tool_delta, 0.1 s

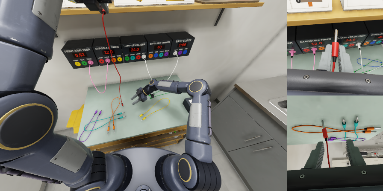R -87 636 474, -76 62 -21, 27 1 -96, 42. L -155 68 492, 0 57 82, 100 0 0, 12. Base. Head 0 50. Camera 740, 0 77 64, 100 0 0

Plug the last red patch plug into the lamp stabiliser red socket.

R500500500 L500500500500500500488
